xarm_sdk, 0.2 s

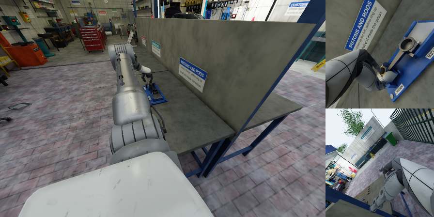R 581 33 498, 32 92 -22, 93 -35 -11, 104, tips 9 -10 133, 25 112 135, 7 113 135, -11 113 131. L 244 978 97, 8 35 -93, -99 12 -4, 20, tips 14 -25 134, 15 -76 136, 7 -47 80, -11 -43 71. Base. Head 71 40. Camera 79 77 536, 24 72 -65, 95 -32 0
right.set_servo_cartesian([580.9, 32.5, 498.1, -153.6, -75.9, 43.7])
right.set_gripper_position(850)
right.move_thumb(8.8, -10.0, 133.1)
right.move_index(24.9, 112.3, 134.9)
right.move_middle(6.5, 112.7, 135.3)
right.move_ring(-11.4, 113.1, 131.3)
left.set_servo_cartesian([243.5, 977.8, 96.8, -177.8, 21.1, -96.3])
left.set_gripper_position(168)
left.move_thumb(14.3, -24.6, 134.2)
left.move_index(15.4, -75.8, 135.8)
left.move_middle(7.0, -46.7, 79.8)
left.move_ring(-10.8, -43.5, 71.1)
base.move(0.0, 0.0, 0.0)
head.move(71.3, 40.4)

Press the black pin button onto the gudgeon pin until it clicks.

right.set_servo_cartesian([581.8, 36.5, 497.9, -154.1, -75.8, 44.2])
left.set_servo_cartesian([241.6, 977.7, 86.8, -179.9, 20.1, -97.2])
left.set_gripper_position(253)
left.move_thumb(13.4, -18.0, 134.1)
left.move_index(19.4, -84.5, 136.3)
left.move_middle(6.9, -46.6, 79.8)
left.move_ring(-10.8, -43.4, 70.7)
head.move(71.2, 40.4)
